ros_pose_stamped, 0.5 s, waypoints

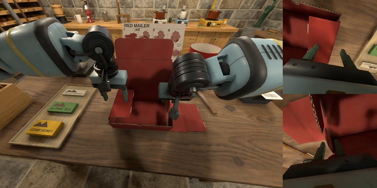R 492 -118 73, 39 -4 -92, 6 100 -1, 31. L 482 107 98, 0 0 -100, 6 100 0, 72. Base. Head 0 46. Camera 225 0 390, 69 0 -72, 0 -100 0
right_pose: {position: {x: 0.4916, y: -0.1180, z: 0.0735}, orientation: {x: 0.030, y: 0.979, z: -0.013, w: 0.201}}
right_gripper: {position: 0.0307}
left_pose: {position: {x: 0.4823, y: 0.1066, z: 0.0984}, orientation: {x: -0.031, y: -1.000, z: -0.001, w: 0.001}}
left_gripper: {position: 0.0716}
base: {forward: 0.0000, left: 0.0000, turn_left: 0.000}
head: {pan: 0.002, tilt: 0.805}

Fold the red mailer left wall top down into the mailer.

right_pose: {position: {x: 0.4816, y: -0.1186, z: 0.1122}, orientation: {x: 0.208, y: 0.971, z: 0.008, w: 0.118}}
right_gripper: {position: 0.0366}
left_pose: {position: {x: 0.4817, y: 0.1071, z: 0.0967}, orientation: {x: -0.032, y: -0.999, z: -0.001, w: 0.002}}
left_gripper: {position: 0.0718}
base: {forward: -0.0001, left: -0.0001, turn_left: 0.000}
head: {pan: 0.004, tilt: 0.807}
